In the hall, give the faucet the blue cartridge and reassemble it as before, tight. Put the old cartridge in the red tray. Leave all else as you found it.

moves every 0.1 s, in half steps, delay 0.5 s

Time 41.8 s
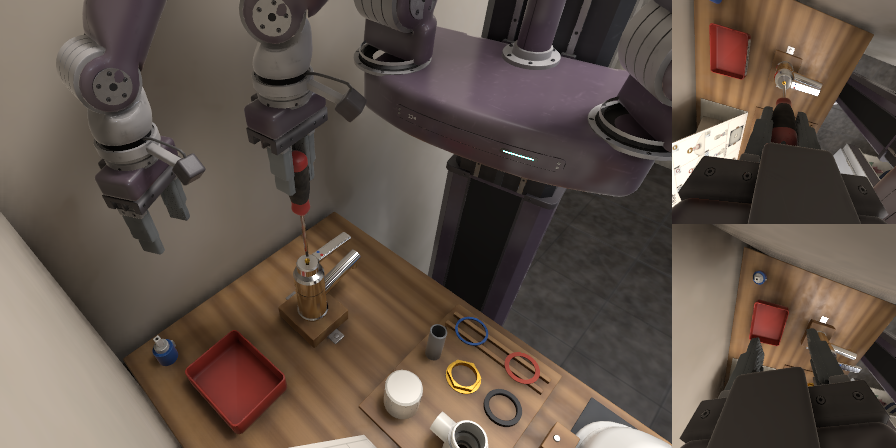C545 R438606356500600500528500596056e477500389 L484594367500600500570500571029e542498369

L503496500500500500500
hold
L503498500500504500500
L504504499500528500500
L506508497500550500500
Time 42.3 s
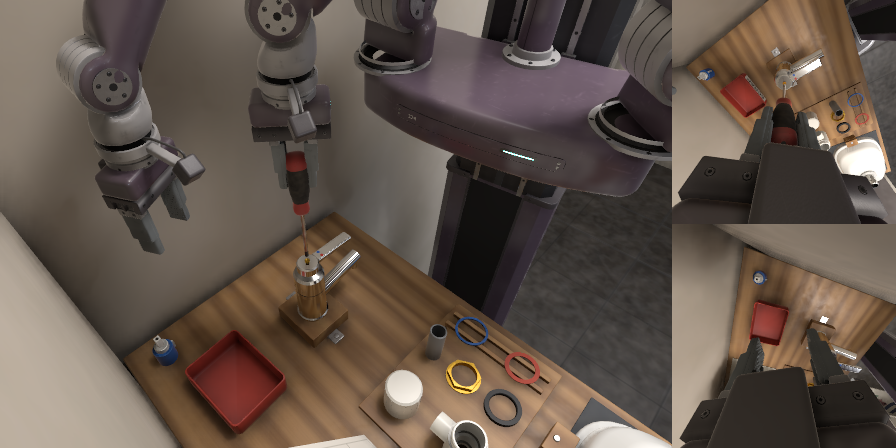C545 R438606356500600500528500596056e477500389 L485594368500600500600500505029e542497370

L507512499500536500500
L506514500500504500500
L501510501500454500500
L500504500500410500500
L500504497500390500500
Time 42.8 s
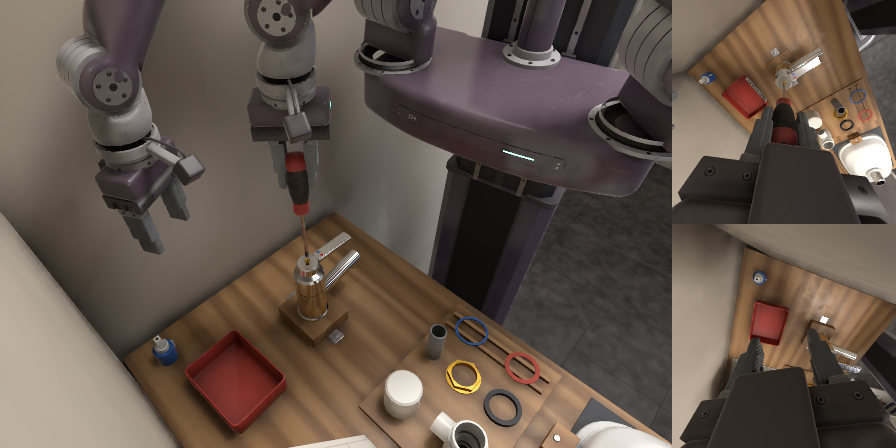C545 R438606356500600500528500596056e477500389 L485594367500600500600500495029e542497369

L500504497500386500500
L500504497500388500500
L502504496500388500500
L502504496500386500500
L503504497500386500500
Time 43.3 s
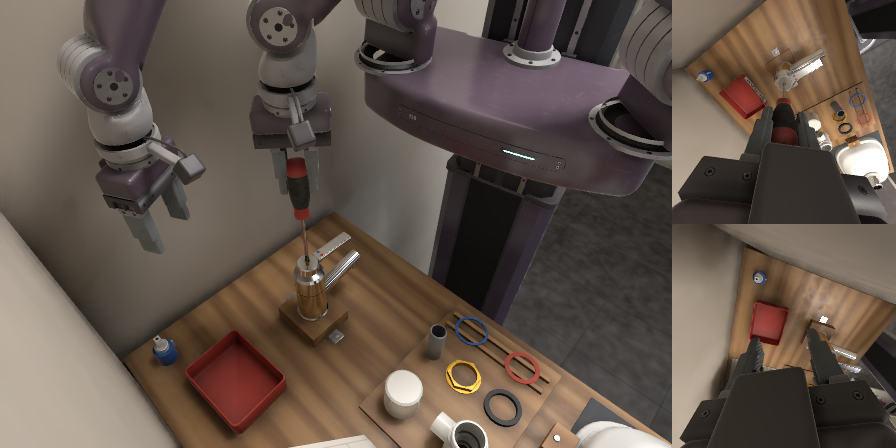C545 R438606356500600500528500596056e477500389 L485597367500600500599500514029e541498369

L504504496501388501500
L504504496501388501500
L504504496503386500500
L506504497501386501500
L507504499501386501500
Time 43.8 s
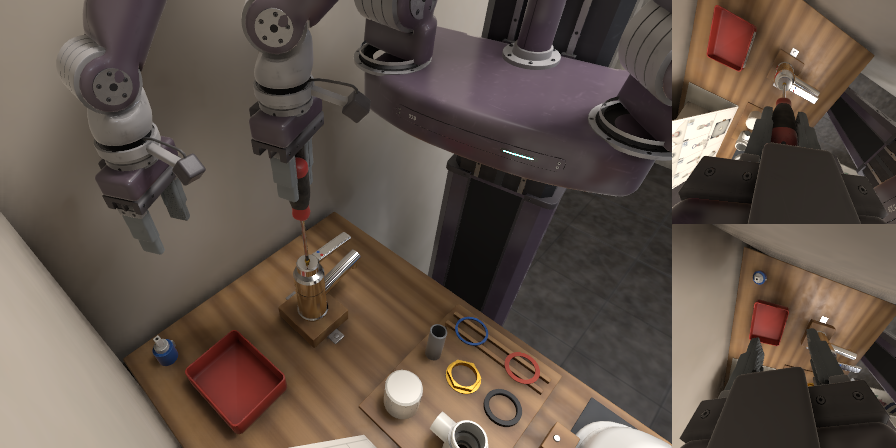C545 R438606356500600500528500596056e477501389 L483597366500600500535500594029e541499369

L507504499501388501500
L507504499501388501500
L507504499501386501500
L508504500501386501500
L507504502500386503500
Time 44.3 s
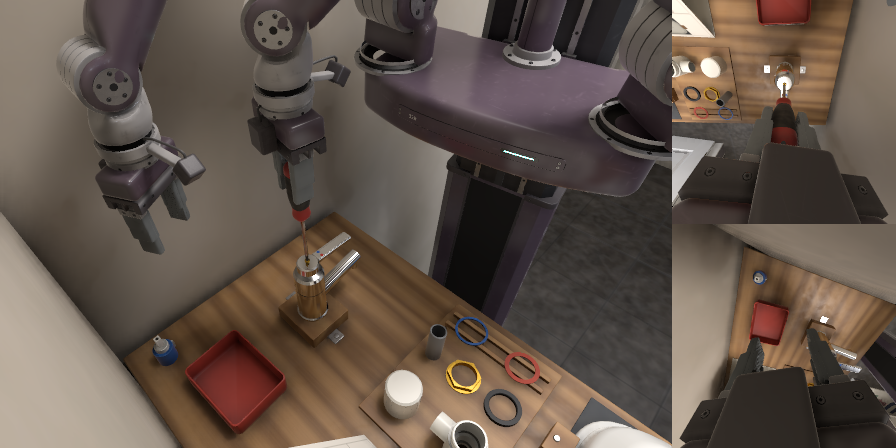C545 R438606356500600500528500596056e477501389 L484596365500600499434501575029e541499368

L508504503500388503500
L506504503499388501500
L504504504500388500500
L506502503500396500500
L506490503499434501500
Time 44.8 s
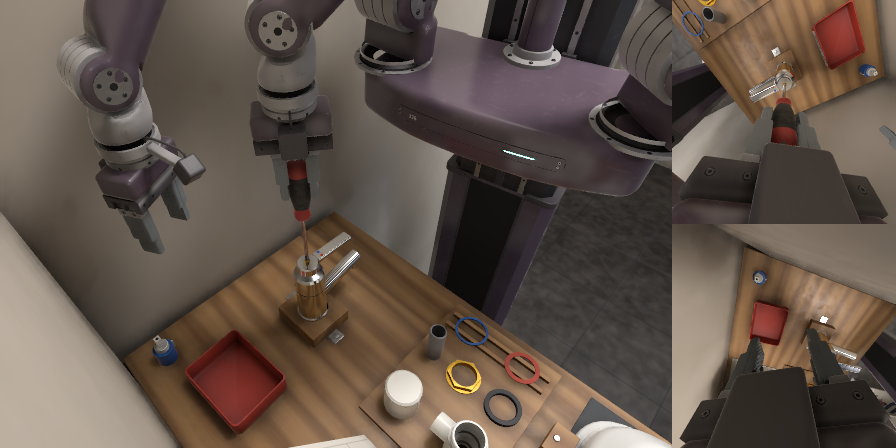C545 R438606356500600500528500596056e477501389 L485596365501600500402501478029e541498368

L504478502499484501500
L503480497499544501500
L503492497500592500500
L500498497499612499500
L497498497500616500500
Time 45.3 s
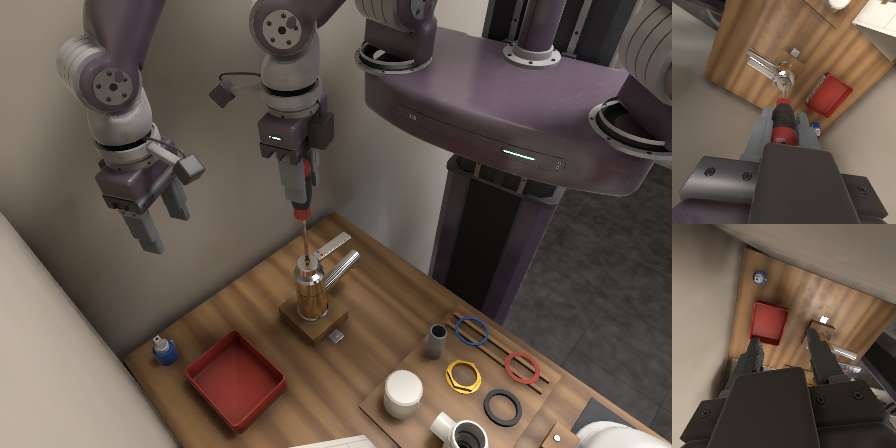C545 R438606356500600500528500596056e477501389 L486596366501600501469501405029e542498368

L497498497500616500500
L499498499500614500500
L500498500500614500500
L499498501500616500500
L497498503500616500500
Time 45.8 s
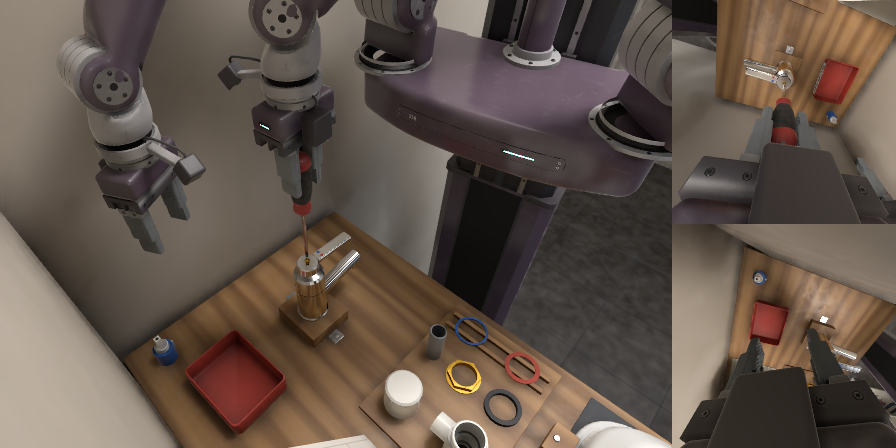C545 R438606356500600500528500596056e477500389 L486594365500600500428500431029e543497368

L498498504499614501500
L500498506499616501500
L501496504499616499500
L501496504499616499500
L503498506500616500500
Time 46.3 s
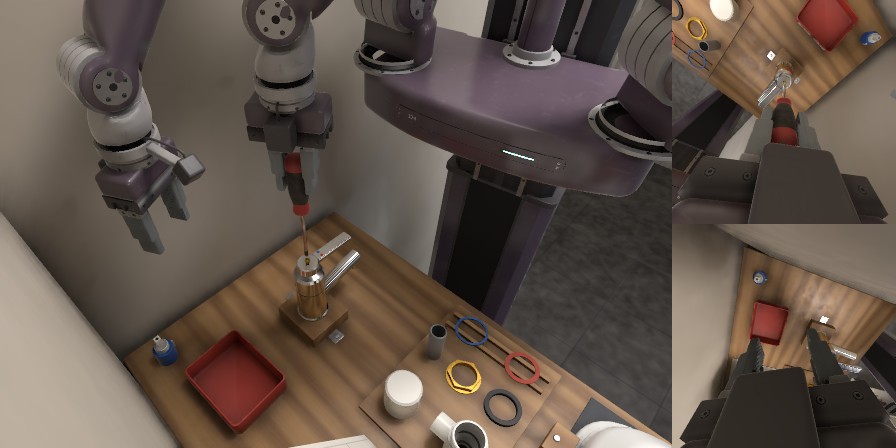C545 R438606356500600500528500596056e477500389 L484594365500600500406500534029e542497368

L505498506500614500500
L505498506500616500500
L505498506500616500500
L507498504499614501500
L508498503499616501500
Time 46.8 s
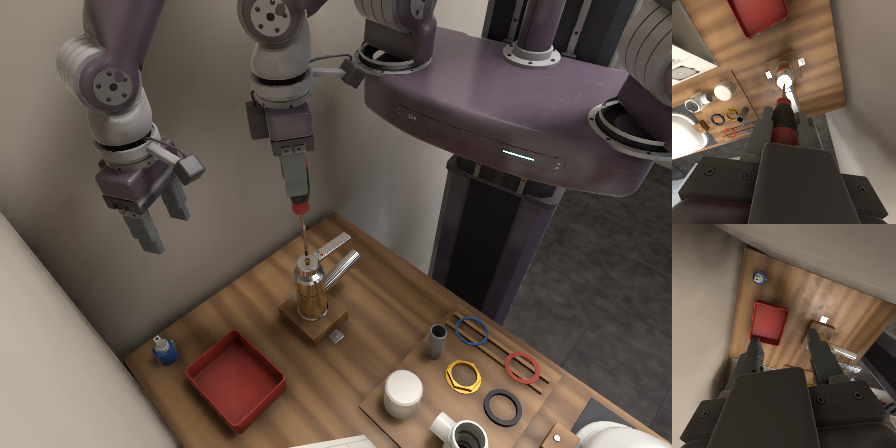C545 R438606356500600500528500596056e477500389 L483594366500600500489500599029e542498369

L507498502500608500500
L506498500500566500500
hold
hold
L504498502500500500500
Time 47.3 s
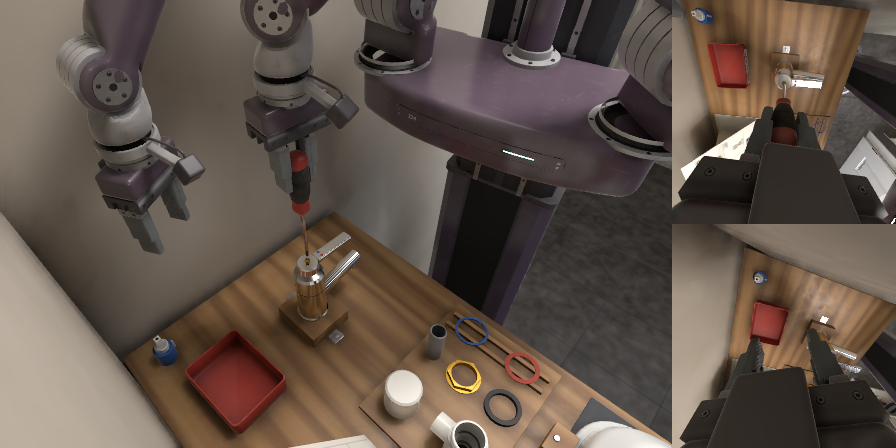C545 R438606356500600500528500596056e477500389 L484594367500600500584500554029e542497369

L504500502500506500500
L506504500500528500500
L507510499500548500500
L507514499499536501500
L503514500499504501500
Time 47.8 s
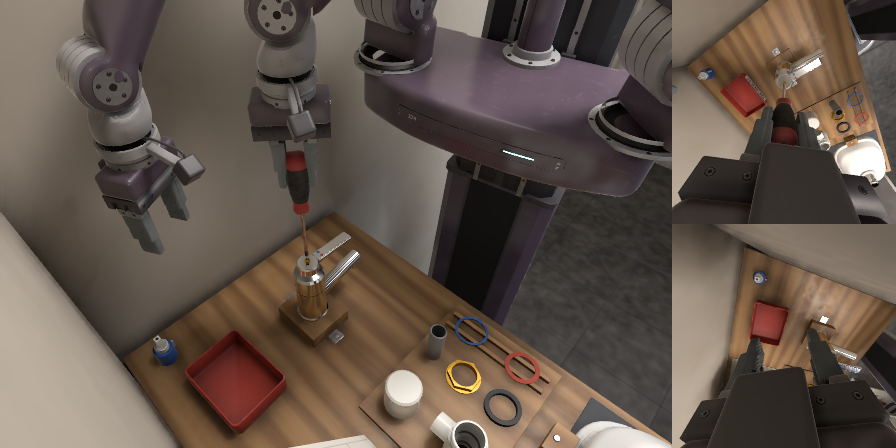C545 R438606356500600500528500596056e477500389 L485594367500600500600500505029e543497369

L500508500499454499500
L500506500500410500500
L501506499500392500500
L500506497500388500500
L500506497501386499500
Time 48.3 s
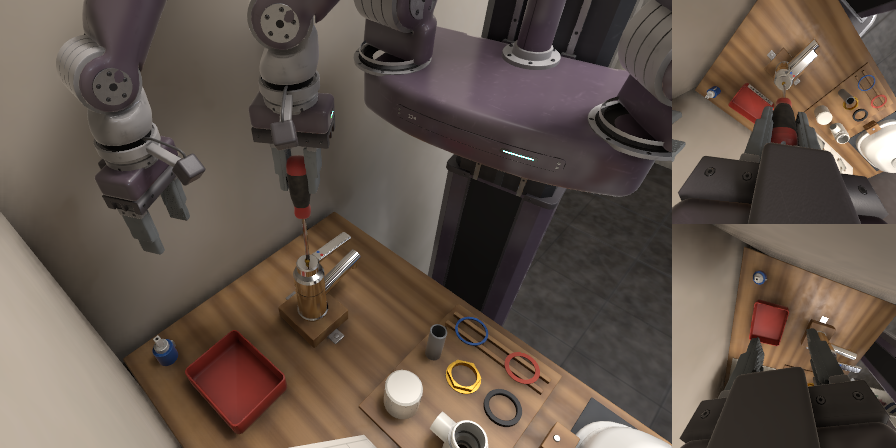C545 R438606356500600500528500596056e477500389 L485596367499600500598501480029e542498369

L502506496501386499500
L503506497500386500500
L504506496500388500500
L504506496501388501500
L504506496503386500500
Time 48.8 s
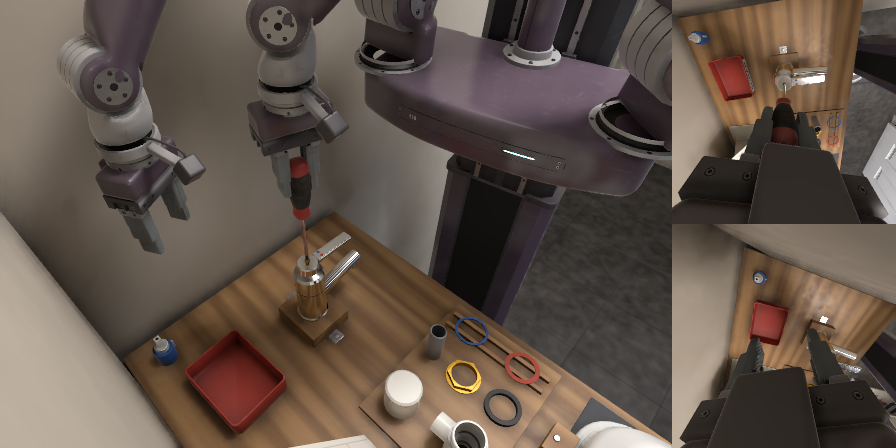C545 R438606356500600500528500596056e477501389 L484596367499600500584501554029e541499369

L504506496503386500500
L506506497501386501500
L507504499501386501500
L507504499501388501500
L507504499501388501500
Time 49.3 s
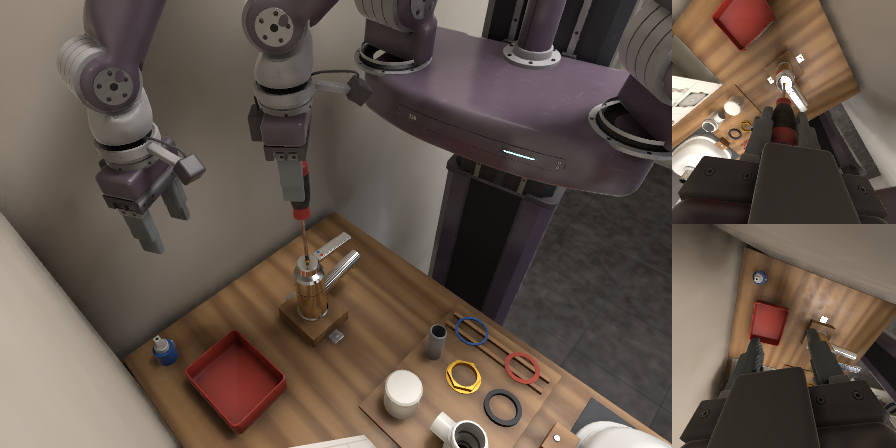C545 R438606356500600500528500596056e477501389 L484596366500600499493501600029e541499369

L507504499501386501500
L508504500501386501500
L507504502501388501500
Re500502500 L507504502500388500500e496494501
L507504504500386500500
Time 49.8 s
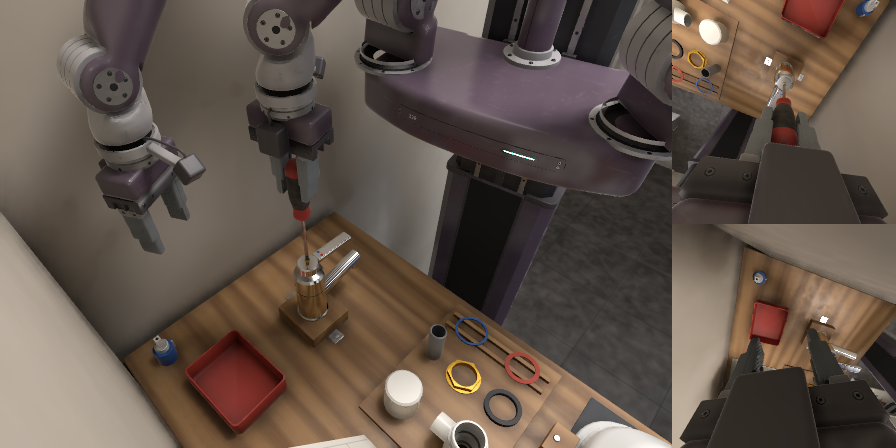C545 R438606356500600500528500596056e477501389 L484596365500600499409500542029e541499368

L507504504499386501500
L507502504499394501500
L504492502500436500500
L503480500500484500500
L503480497500544500500
